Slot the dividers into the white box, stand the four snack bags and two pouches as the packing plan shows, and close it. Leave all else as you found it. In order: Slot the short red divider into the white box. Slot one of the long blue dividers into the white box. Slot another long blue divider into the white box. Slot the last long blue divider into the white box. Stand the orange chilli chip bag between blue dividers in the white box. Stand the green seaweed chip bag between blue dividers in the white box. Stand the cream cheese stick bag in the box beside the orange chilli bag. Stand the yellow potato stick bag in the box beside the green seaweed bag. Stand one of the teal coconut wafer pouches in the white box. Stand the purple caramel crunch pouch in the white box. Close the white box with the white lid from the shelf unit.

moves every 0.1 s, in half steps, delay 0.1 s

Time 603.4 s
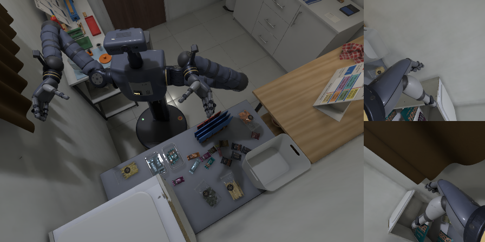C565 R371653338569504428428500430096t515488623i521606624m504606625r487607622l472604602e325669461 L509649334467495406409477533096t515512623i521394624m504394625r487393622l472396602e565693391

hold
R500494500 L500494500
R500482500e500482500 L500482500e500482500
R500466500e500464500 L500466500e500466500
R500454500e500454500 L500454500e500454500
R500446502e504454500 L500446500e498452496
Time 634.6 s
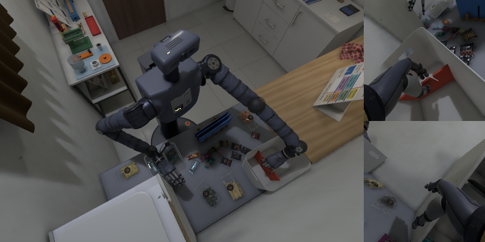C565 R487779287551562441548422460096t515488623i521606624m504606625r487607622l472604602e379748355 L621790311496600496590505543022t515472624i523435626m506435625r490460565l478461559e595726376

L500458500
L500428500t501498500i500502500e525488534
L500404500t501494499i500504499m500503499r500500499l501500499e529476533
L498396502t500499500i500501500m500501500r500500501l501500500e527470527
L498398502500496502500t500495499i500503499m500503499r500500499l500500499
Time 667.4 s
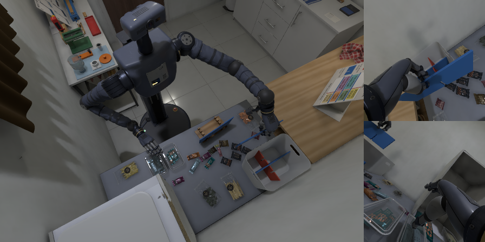C565 R458779323551562440548422460096t515488623i521606624m504606625r487607622l472604602e353748388 L606737336500600500453500588001t515462624i524446625m506445625r490458556l478459551e580720426

B566500499
B564500499
B558500499
B551500500
Lt501484494i497508496r500499499 B542500500
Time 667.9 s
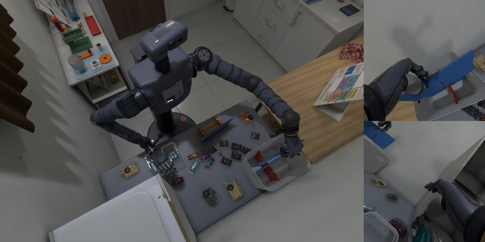C565 R478779298551562441548422459096t515488623i521606624m504606625r487607622l472604602e370748367 L625738311500600501453500588001t515462624i524446625m506445625r490458556l478459551e596720405

B532500500
B521500500
hold
hold
hold
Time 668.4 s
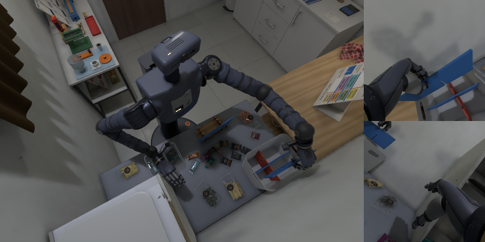C565 R487779286551562441548422459096t515488623i521606624m504606625r487607622l472604602e379748355 L634738299500600501453499588001t514462624i523446625m506445625r490457556l478459551e606720393

hold
hold
hold
hold
hold
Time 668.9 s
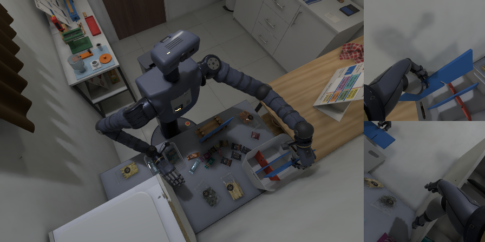C565 R487779286551562440548422460096t515488623i521606624m504606625r487607622l472604602e379748356 L634738300500600500453500588001t514462624i523446625m506445625r490457556l478459551e605720393

hold
hold
hold
Li499508497
hold
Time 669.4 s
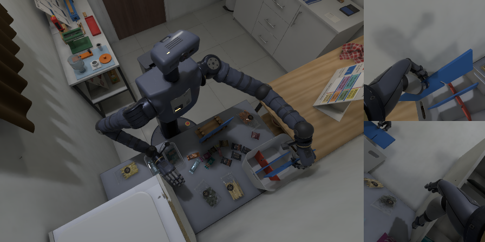C565 R486779287551562440548422460096t515488623i521606624m504606625r487607622l472604602e379748356 L634738300500600500453500588001t514462624i523446625m506445625r490457556l478459551e605720393

L500502500
L502526500498500496500
L502556500496500492500
L504580500496500492500
L504590500496500492500
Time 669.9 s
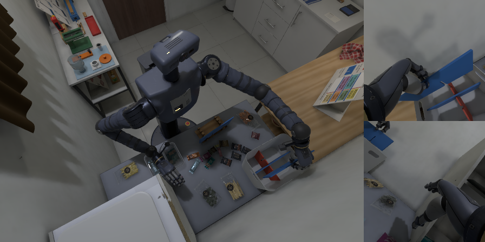C565 R486779287551562440548422460096t515488623i521606624m504606625r487607622l472604602e379748356 L634745300504600499453503588001t514461624i523446625m506445625r490457556l478459551e604726396

L502590500498498494500
L502584500498498496500
L500576500
L500568500
L500554500
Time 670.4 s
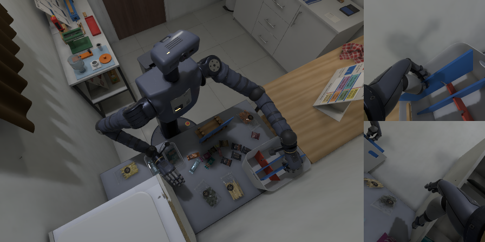C565 R486779287551562440548422460096t515488623i521606624m504606625r487607622l472604602e379748356 L635768299507600497452506588001t514461624i523446625m506445625r490457556l478459551e600735399

L500538500
L500528500
L498524500
L498526500
L500532500
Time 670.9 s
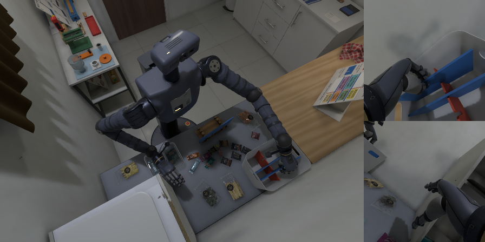C565 R486779287551562440548422460096t515488623i521606624m504606625r487607622l472604602e379748356 L635777299507600497452506588001t514461624i523446625m506445625r490457556l478459551e599738399

L500540500
L500542500
L500536500500500498500
L500528500
L500518500
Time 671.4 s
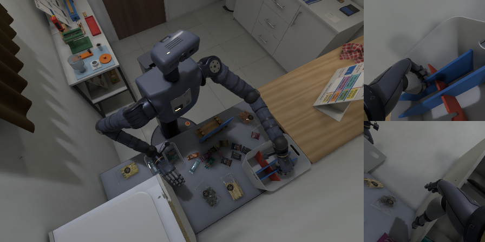C565 R486779287551562440548422460096t515488623i521606624m504606625r487607622l472604602e379748356 L635787299508600497452506588001t514462624i523446625m506445625r490457556l478459551e597741399

L500510500t501487495i499506498m500506497
Lt500494498i499503499m500502499
Lt500501500i500499500m500499500
Lt500502500i500498500m500498500
Lt500503500i500497500m500497500
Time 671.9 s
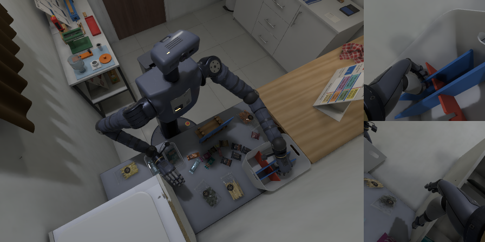C565 R486779287551562440548422460096t515488623i521606624m504606625r487607622l472604602e379748356 L635790299508600497453507588003t514462624i523445625m506444625r490457556l478459551e596742399

Lt500504500i500496500m500496500
Lt500504500i500496500m500495500r500501504l500501503
Lt501503500i500496500r500501503
Lt501502500r500502507l501502506
Lr500501504
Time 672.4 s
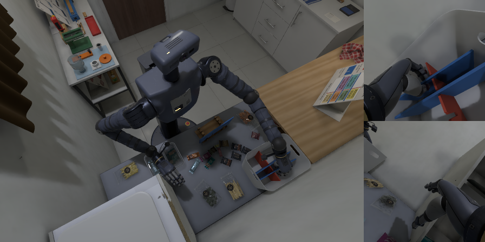C565 R486779287551562440548422460096t515488623i521606624m504606625r487607622l472604602e379748356 L635789299508600497452507588014t515468624i523439625m506438625r490458559l478460553e596742399

Ll500500503
Lr500500502l500500502
hold
Lr500500502
Lr500500502l501500501
L500498500
L500476500l500500501e510486504
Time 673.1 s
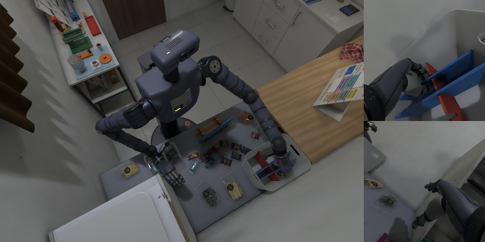C565 R486779287551562440548422460096t515488623i521606624m504606625r487607622l472604602e379748356 L635789299508600497452507588015t515468624i523438625m506438625r490459565l479461559e596742399

L500448500l500500501
L500422502
L498410502
L498404500
L494408500
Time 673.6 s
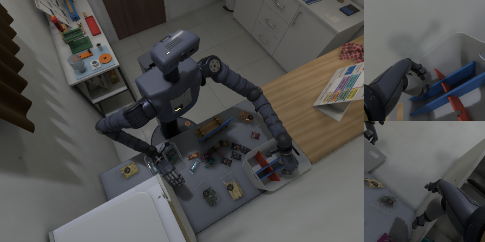C565 R486779287551562440548422460096t515488623i521606624m504606625r487607622l472604602e379748356 L635769300508600497452507588015t515468624i523438625m506438625r490459566l479461560e601735400

L482422504502500502500
L466440507502498504500
L448460511500496504500
L432478515502494504500
L418494518502494506500
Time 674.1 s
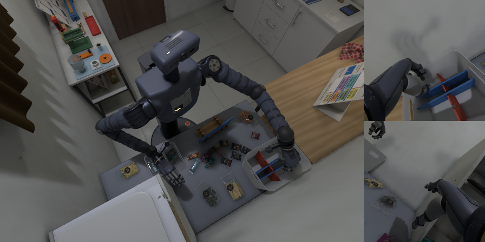C565 R486779287551562440548422460096t515488623i521606624m504606625r487607622l472604602e379748356 L626755302506600497451506587015t515468624i523438625m506438625r490459566l479461560e603732400

L410504518502494506500
L406510520502492506500e492516508
L406510520502492508500
L426508516504494506500
L454506509
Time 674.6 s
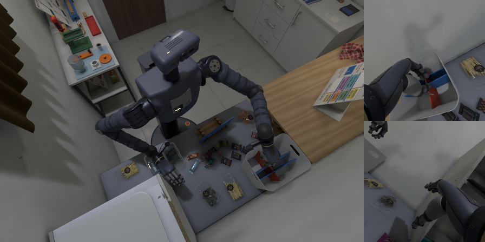C565 R486779287551562440548422460096t515488623i521606624m504606625r487607622l472604602e379748355 L602757307501600499445501583015t515468624i523438625m506438625r490459566l479461560e601736403

L478504504
L492502502500500502500
L500500500
hold
hold
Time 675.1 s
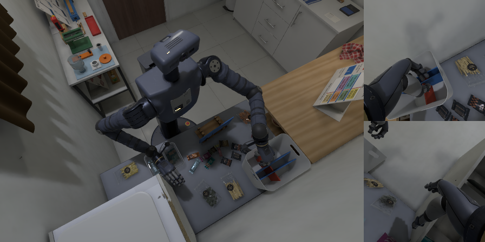C565 R486779287551562440548422460096t515488623i521606624m504606625r487607622l472604602e379748355 L598757308500600500444500583015t515468624i523438625m506438625r490459566l479461560e599738402

B496500500
B486500500
B474500500
B464500500
B454500500
B446500500
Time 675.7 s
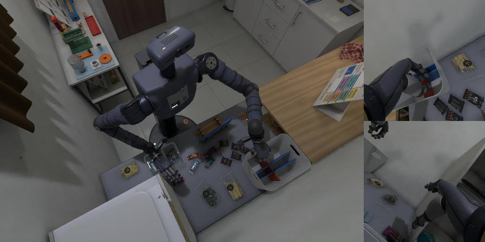C565 R481779294551562441548422459096t515488623i521606624m504606625r487607622l472604602e373748363 L592758315500600500444500583015t515468624i523438625m506438625r490459566l479461560e593738410

B440500500
B436500500
B433500500
B433500500
B436500500
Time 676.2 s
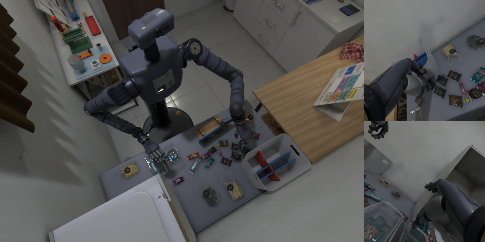C565 R458779323551562440547422460096t515488623i521606624m504606625r487607622l472604602e349748394 L570757344500600500444500583015t515468624i523438625m506438625r490459566l479461560e569738441

B441500500
B447500500
B455500500
B465500500
B476500500
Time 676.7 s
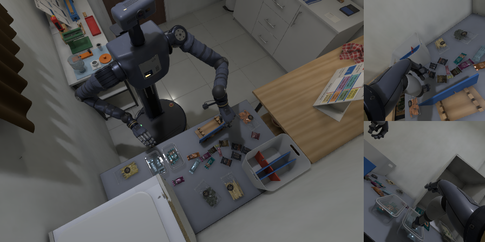C565 R442779344551562440547422460096t515488623i521606624m504606625r487607622l472604602e334748413 L553757365500600500444500583015t515468624i523438625m506438625r490459566l479461560e555738459

B488500500
hold
hold
hold
hold
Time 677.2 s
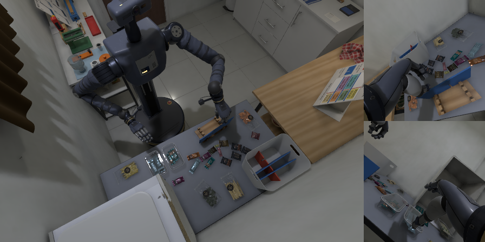C565 R438779349551562440548422460096t515488623i521606624m504606625r487607622l472604602e330748418 L549757370500600500444500583015t515468624i523438625m506438625r490459566l479461560e551738464

hold
hold
hold
hold
hold
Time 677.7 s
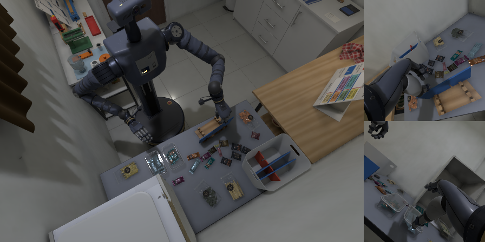C565 R438779349551562440548422460096t515488623i521606624m504606625r487607622l472604602e330748418 L549757370500600500444500583015t515468624i523438625m506438625r490459566l479461560e551738464

hold
hold
hold
L500522500496500498500
L500544500492500494500
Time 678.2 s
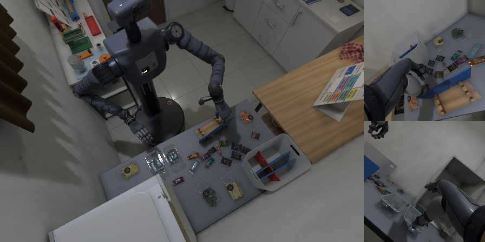C565 R438779349551562440547422460096t515488623i521606624m504606625r487607622l472604602e331748418 L549757370500600500444500583015t515468624i523438625m506438625r490459566l479461560e551738464

L500560500488500492500
L500566498486500490500i500499500
L500572498486500490500t500496499i500501500m500502499l500500499
L500570500488500490500t500499500m500501500l501500500
L500562500490500492500t500497499i500501500m500502499l500500499
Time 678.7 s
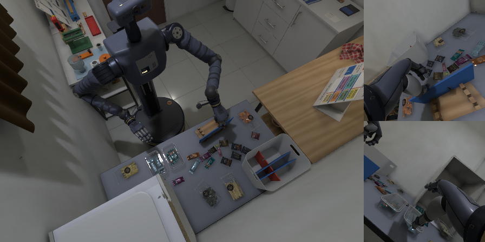C565 R438779349551562440548422460096t515488623i521606624m504606625r487607622l472604602e331748418 L550773369507599490444513582015t515468624i523438625m506438625r490459566l479461560e547745472

L500554500490500494500t501494499i500502500m500503499r500500498l500500498
L500544500t500501500i500500501m500499500r500500501l500500501
L500536500t500503501l500500501
L500522498i500499500
L500512500
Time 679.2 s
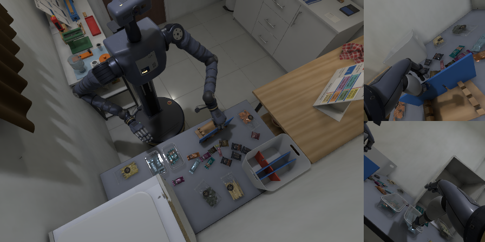C565 R438779349551562440548422460096t515488623i521606624m504606625r487607622l472604602e331748418 L550786369511598483445520581011t515466624i523439626m506439625r490459566l479461560e542751477

hold
L500502500
Lt500496500i500504500m500503500
Lt500495500m500504500
Li500505500m500504500
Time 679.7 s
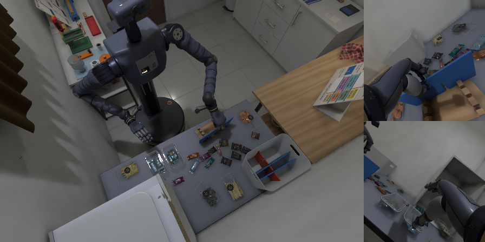C565 R438779349551562440547422460096t515488623i521606624m504606625r487607622l472604602e331748418 L550788368511598483445520581013t515467624i523439625m506439625r490459566l479461560e542751477

Lt500496500i500505500m500504500
Lt500496500i500505500m500504500
Lt500501500i500501500m500504500
Lt500498499i500502499m501500500
Lt501492497i499504498m500502498r500500499l500500499
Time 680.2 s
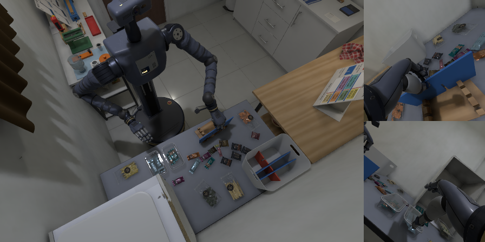C565 R438779349551562440547422460096t515488623i521606624m504606625r487607622l472604602e331748418 L550788368511598483445520581004t515463625i524445626m506444626r490459566l479461560e542751477

Lt501485495i499507497m500504497r500500497l501500497
Lt501483494i498508497m499506497
Lr500500497
Lr500500497l501500497
Lt502485495m500506497
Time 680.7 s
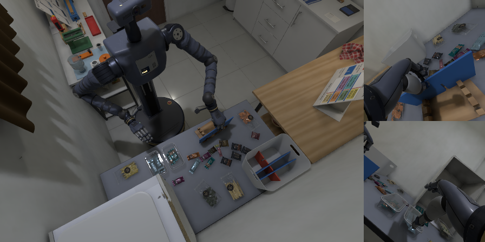C565 R438779349551562440547422460096t515488623i521606624m504606625r487607622l472604602e330748418 L550788368511598483445520581001t515461624i523445625m506445625r490459562l479461556e542751477

L500500500498500498500r500500497
Lr500500497l500500498
L500500502500500500500
Li498509497r499499497l500499498
hold
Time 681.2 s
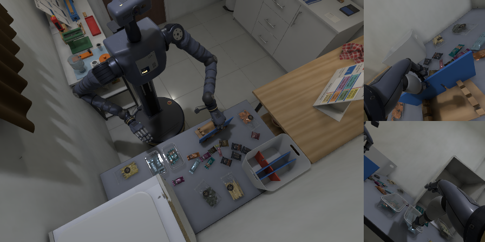C565 R438779349551562440547422460096t515488623i521606624m504606625r487607622l472604602e331748418 L550788368512598483445521581001t515461624i523445626m506445625r490459558l479460553e542752477

L500498498
L502492498508500506500r500499499l500499499e512486484
L502484496518500512500
L504470496522500516500
L502454496522500516500r500499499l500499499
L502428498514500510500
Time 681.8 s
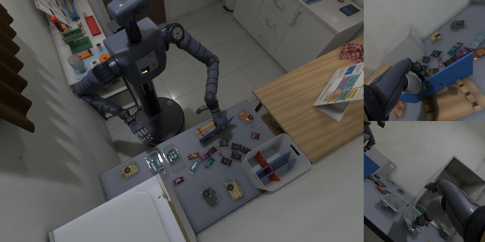C565 R438779349551562440548422460096t515488623i521606624m504606625r487607622l472604602e331747418 L550785368504600493444508582001t515462624i523445626m506445624r490458557l479459551e545748472

L500406498506500504500
L500394500
L500392500
L502394500e523456474
L506400502
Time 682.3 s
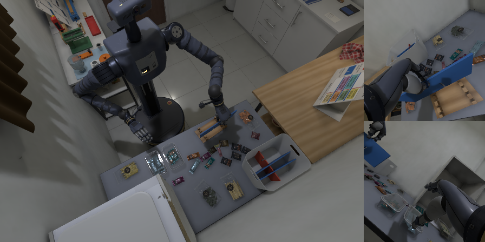C565 R438779349551562440547422460096t515488623i521606624m504606625r487607622l472604602e331747418 L550761368500600500444500583001t515462624i523446625m506445624r490458556l478458551e550739464

L520414510500502500500
L534428517500504500500
L553450527502506500500
L569468535502508500500
L583484540500510500500
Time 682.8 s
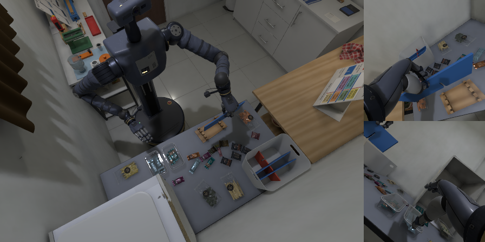C565 R438779349551562440547422460096t515488623i521606624m504606625r487607622l472604602e331748418 L557739372500600500446500584001t515462624i523446625m506445624r490458556l478458551e555729463

L587494544498512500500
L569500535
L542500521500504500500
L516500508
hold
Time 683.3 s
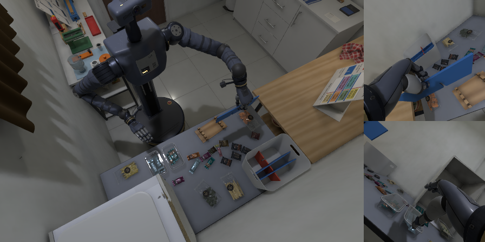C565 R438779349551562440548422460096t515488623i521606624m504606625r487607622l472604602e330748418 L576737381500600500453500588001t515462624i523446625m506445624r490458556l478458551e559725474

L500500500
hold
hold
hold
B503500500
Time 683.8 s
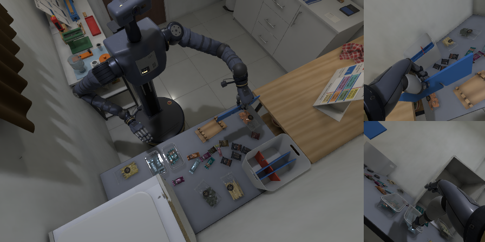C565 R438779349551562440548422460096t515488623i521606624m504606625r487607622l472604602e330748418 L576737381500600500453500588001t515462624i523446625m506445624r490458556l478458551e559725474

B510500500
B521500500
B533500500
B544500500
B552500501
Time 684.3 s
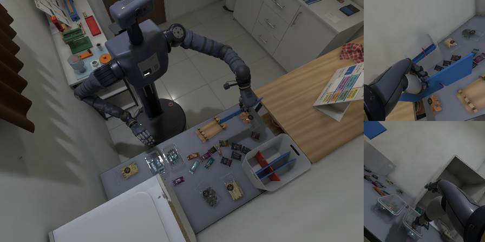C565 R443779343551562440547422460096t515488623i521606624m504606625r487607622l472604602e336748411 L581737375500600500453501588001t515462624i523446625m506445624r490458556l478458551e564725467

B559500501
B564500501
Lt502484494i499507497m499505498 B566500500
B566500501
B565500501
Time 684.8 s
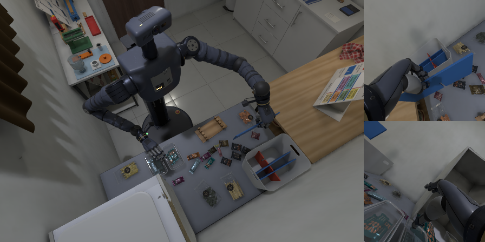C565 R465779315551562440548422460096t515488623i521606624m504606625r487607622l472604602e360748380 L603738347500600500452500588001t515462624i523446625m506445624r490458556l478458551e587725437

B562500501
B555500500
B547500500
B538500500
B528500500
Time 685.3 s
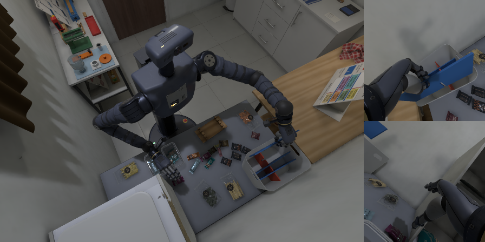C565 R483779292551562441548422460096t515488623i521606624m504606625r487607622l472604602e375748361 L621738325500600500452500588001t515462624i523446625m506445625r490458556l478458551e602725418

B516500500
hold
hold
hold
hold
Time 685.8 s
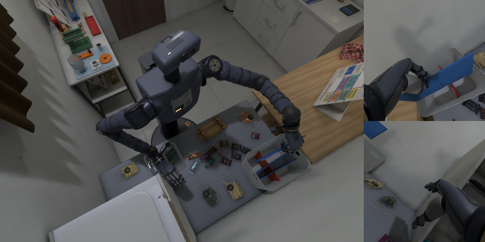C565 R487779287551562441548422460096t515488623i521606624m504606625r487607622l472604602e379748355 L625737320500600500452500588001t515462624i523446625m506445625r490458556l478458551e607725412

hold
hold
hold
hold
hold
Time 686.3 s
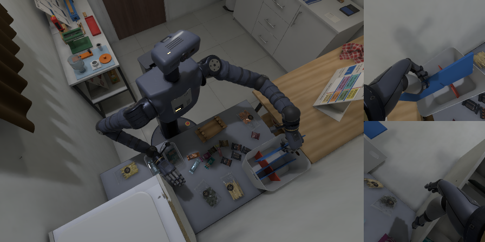C565 R487779287551562441548422460096t515488623i521606624m504606625r487607622l472604602e379748355 L625737320500600500452500588001t515462624i523446625m506445625r490458556l478458551e607725412

hold
hold
hold
hold
L498530500494498498500
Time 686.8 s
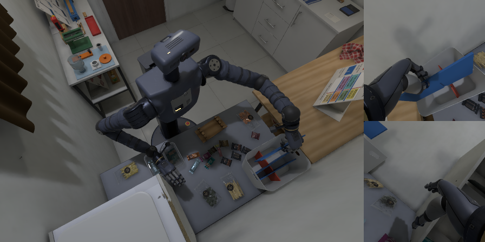C565 R487779287551562441548422460096t515488623i521606624m504606625r487607622l472604602e379748355 L625738320500600500452500588001t515462624i523446625m506445625r490458556l478458551e607725412

L498564500490498496500
L498588502488498496500
L500590500488498496500
L498588500
L498580500496500498500
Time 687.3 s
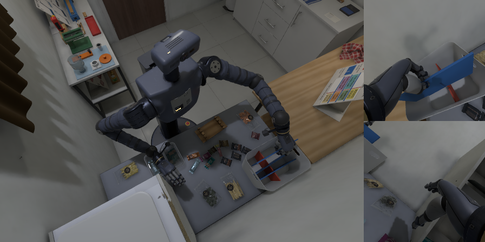C565 R487779287551562441548422460096t515488623i521606624m504606625r487607622l472604602e379748355 L625756319503600492451509587001t515462624i523446625m506445625r490458556l478458551e603733420

L498574500
L500566500
L500552500
L500536500
L500526500
